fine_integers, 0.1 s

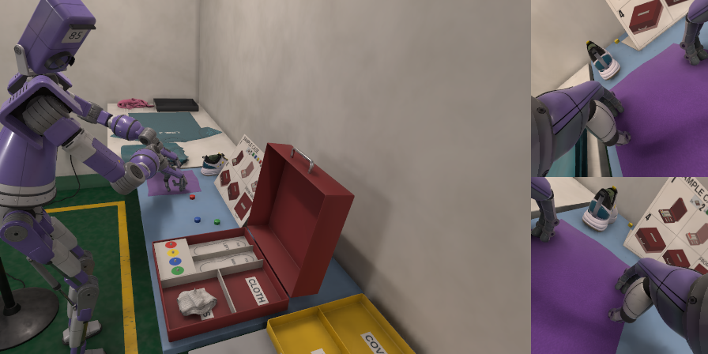R 495 28 15, 0 0 -100, 98 -18 0, 39, tips 15 20 125, 23 74 125, 6 74 125, -10 40 66. L 530 215 15, 0 0 -100, -98 19 0, 40, tips 15 -19 124, 23 -75 126, 6 -74 125, -10 -41 66. Base. Camera 68 -1359 806, 51 74 -44, 85 -52 10
49503,2812,1500,-24129,-20080,-3,3935,1514,1960,12453,2334,7399,12548,649,7390,12516,-988,4045,6593,53032,21454,1520,20027,-24202,-23,3998,1528,-1945,12441,2338,-7451,12565,620,-7434,12538,-976,-4068,6568,0,0,0

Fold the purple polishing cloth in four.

49484,2803,1340,-24114,-20081,16,3679,1512,2220,12453,2337,7157,12551,651,7151,12524,-986,4000,6559,52966,21456,1396,20014,-24192,-59,3726,1522,-2200,12441,2337,-7157,12568,619,-7189,12544,-978,-4065,6551,-5,-16,0
